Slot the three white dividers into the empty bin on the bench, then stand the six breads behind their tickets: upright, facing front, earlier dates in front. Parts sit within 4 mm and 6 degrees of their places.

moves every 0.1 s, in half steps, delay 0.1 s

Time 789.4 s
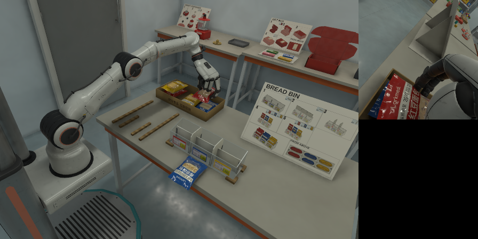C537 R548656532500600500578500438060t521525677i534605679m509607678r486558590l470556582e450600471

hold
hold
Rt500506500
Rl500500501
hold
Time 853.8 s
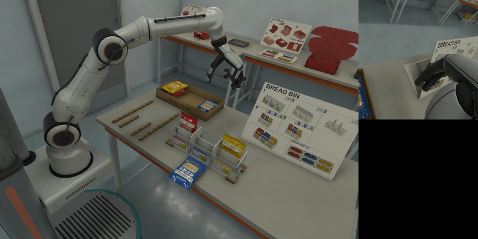C537 R556620493486599500599514496103t521504677i534629678m509629678r486557593l469556584e443569437

R490546571494534497500
R491554567494534495500
R489560565495534493500
R489566563497536492500
R490568559497534490500
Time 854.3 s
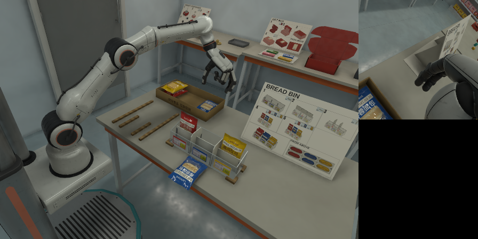C537 R554634512490600500592509463103t521504677i534629678m509629678r486557593l469556584e448580453

R490570557497532490500
R490564553499530490500
R492548539499522492500
R496528522499514494500
R497512510
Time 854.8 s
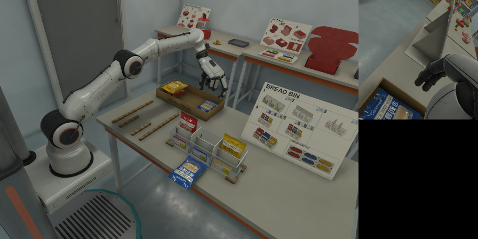C537 R552650526500600500579500439103t521504677i534629678m509629678r486557593l469556584e451596467

hold
hold
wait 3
R500498496
hold
R498498496
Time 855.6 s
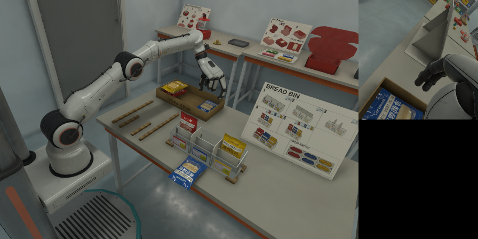C537 R552652527501600500578500438103t521504677i534629678m509629678r486557593l469556584e452598469

hold
hold
R487516509500498500500
R474536521
R460558534500496500500
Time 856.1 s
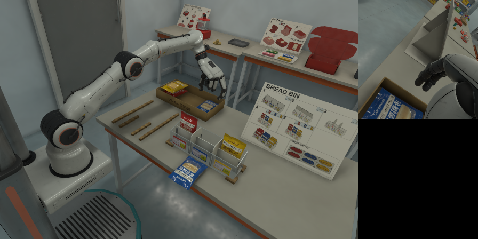C537 R552653527500600500579500439103t521504677i534629678m509629678r486557593l469556584e451597468

R456568537500494500500
R467564527
R480550514502498500500
R481526512
R472506521
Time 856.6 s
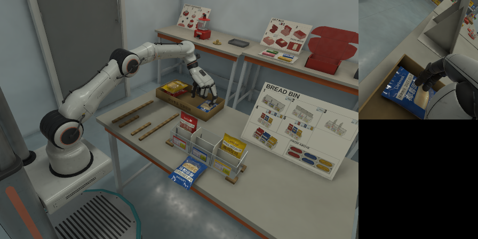C537 R543669535500600500581500441104t521504677i534629678m509629678r486557593l469556584e447596471

R463502528
R463504526500500502500
R474500517
R485498510m500497500
R496488500
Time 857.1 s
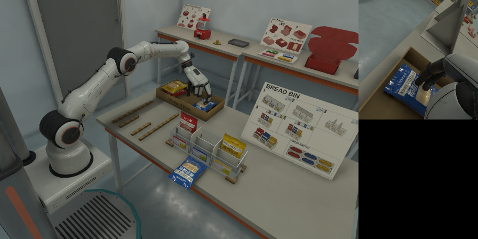C537 R536670541501600500581499441105t521504677i534630678m509631678r486557593l469556584e444596474

R505482490
R527484475m500497500
R546492461m500499500
R549498459m500501500
R536502468
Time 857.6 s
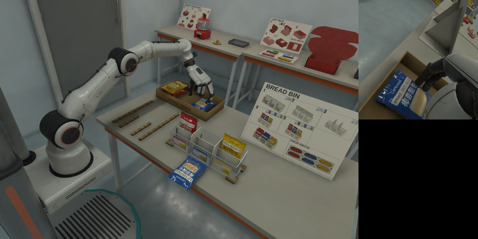C537 R540667537500600500581500441103t521504677i534629678m509628678r486557593l469556584e446596472

R518514484
R505526494
R498534498
R498532498
R498522500
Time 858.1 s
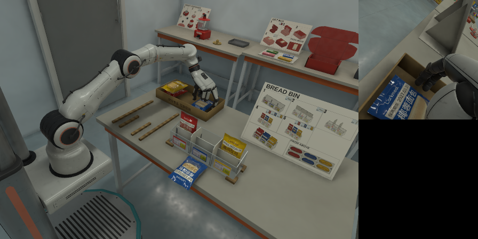C537 R545673533500600500581500441104t521504677i534629678m509629678r486557593l469556584e449597470

R498514498m500501500
hold
hold
hold
Rt500505500i500494500m500495500
Rt500510500i500488500m500489500
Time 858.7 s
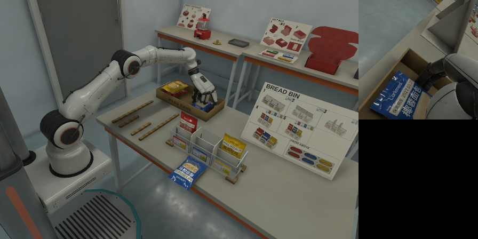C537 R545676533500600500581500441104t521504677i534629678m509628678r486557593l469556584e449597471

Rt500511500i500488500m500488500
Rt500509500i500495500m500495500
Rt500503500i500497500m500496500
Rt500503500
Rt500499500i500499500m500499500
Rt501513499i499493500m500494499r500501498l501500499
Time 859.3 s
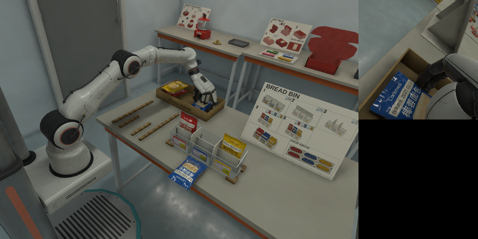C537 R545676533500600500581500441081t521514677i534617678m509616678r486557593l469556584e449597471

Rt502527497i499486499m500487497r500500496l501501496
Rt502537494i499481498m500482496r500500496
Rt501526495i499485498m500485497r500500496l501501496
Rt500512498m500490499r500500496l501501497
Rt500501501i500494500m500494501r500501496l501501497
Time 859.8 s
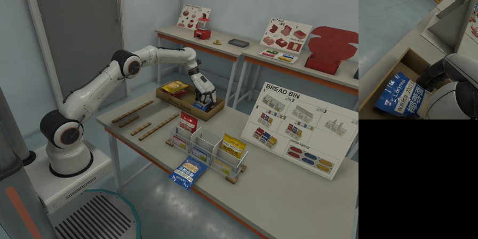C537 R545676533500600500581500441041t522540674i533602677m509603675r486557588l470557579e449597471

Rt500498501i501496500r500501496l500501497
Rt500500501m500496500r499501496l500500497
Rt500502500i500497500r499501496l500501497
Rt500503500m500497500r499502498l500501498
R500494500t501504499i500498500r500502500l500500501
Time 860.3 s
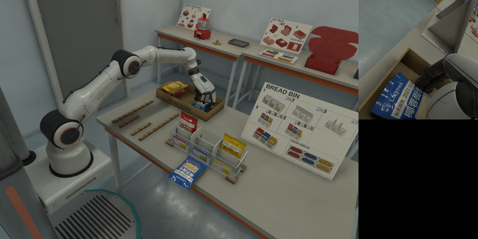C537 R545676533500600500581500441053t521528677i534602678m509602678r486558582l470558574e449597471

R500476500t501504499m499497500r500500503l501499503
R498456498m499497499r500499504l501498504
R498432498t500505500i500498500r500499505l501498504
R498424498r500499504l500499503
R500438498r500499503l500500503
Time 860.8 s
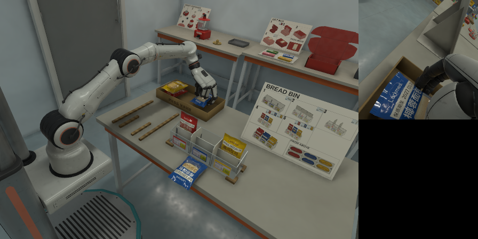C537 R546665533500600500581500441058t521524677i534603678m509603678r486558587l470556579e448596470

R500462498r500500503
Rr500500502l501500502
R498496498r500500502
Rm500498500
hold
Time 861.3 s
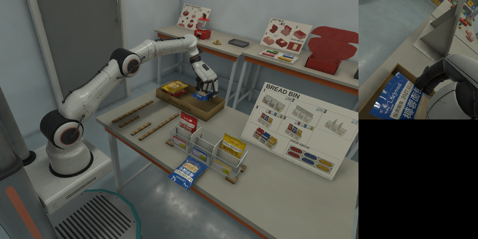C537 R546659533500600500581500441059t521523677i534603678m509603678r486558591l470556582e448595470

hold
Rt501506499m500497499l500499501
Rr500500501
hold
R488492499500494500500
